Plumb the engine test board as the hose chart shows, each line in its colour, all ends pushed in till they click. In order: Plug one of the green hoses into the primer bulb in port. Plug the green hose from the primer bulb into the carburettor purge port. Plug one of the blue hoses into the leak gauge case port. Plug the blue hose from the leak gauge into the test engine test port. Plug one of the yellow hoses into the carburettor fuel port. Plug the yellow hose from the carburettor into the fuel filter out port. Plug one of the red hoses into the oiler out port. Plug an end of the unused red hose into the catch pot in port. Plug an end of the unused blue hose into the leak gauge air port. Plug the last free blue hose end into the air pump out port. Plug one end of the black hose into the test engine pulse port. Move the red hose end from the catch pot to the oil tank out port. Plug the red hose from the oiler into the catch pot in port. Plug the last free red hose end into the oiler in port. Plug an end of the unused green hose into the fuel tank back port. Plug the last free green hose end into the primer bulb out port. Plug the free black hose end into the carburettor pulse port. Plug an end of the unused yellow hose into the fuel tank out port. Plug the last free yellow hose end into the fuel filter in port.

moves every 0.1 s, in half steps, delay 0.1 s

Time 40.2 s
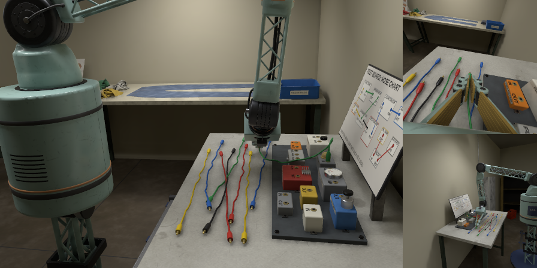C518 R551616570510557581599501487003e546451501

R500514498
hold
hold
R500498500500498500500
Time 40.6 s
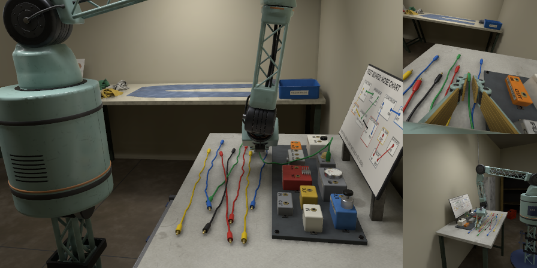C518 R551619570512557581599500485016e547453501

R500492502502486500500
R500484502504476499536
R500470502510486498500
R501460508516502499500
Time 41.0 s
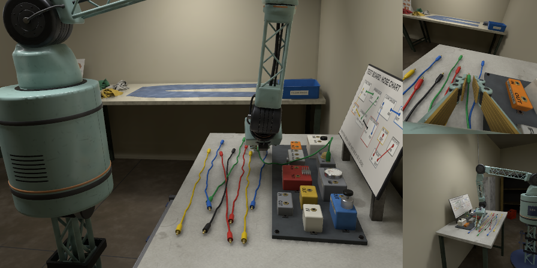C518 R551617570505556583600499495032e546451500

R500462522518512499500
R504474536518514499500
R504488536516512499500
R502496524512508498500
